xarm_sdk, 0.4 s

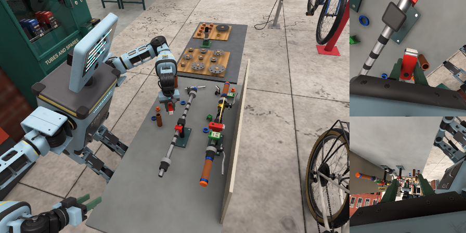R 358 -432 229, 17 78 -60, -97 1 -25, 52. L 466 173 164, 0 2 -100, -90 -43 0, 29. Base. Camera 798 -620 987, -25 65 -72, 95 30 -6
right.set_servo_cartesian([357.5, -431.6, 229.2, -157.3, 49.5, -73.2])
right.set_gripper_position(401)
left.set_servo_cartesian([465.8, 173.0, 164.4, -179.7, 0.9, -64.8])
left.set_gripper_position(226)
base.move(0.0, 0.0, 0.0)

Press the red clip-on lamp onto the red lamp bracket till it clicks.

right.set_servo_cartesian([357.5, -431.7, 229.1, -157.3, 49.5, -73.2])
left.set_servo_cartesian([499.1, 99.9, 200.5, -179.7, 0.0, -32.0])
left.set_gripper_position(0)
base.move(0.0, 0.1, 0.0)
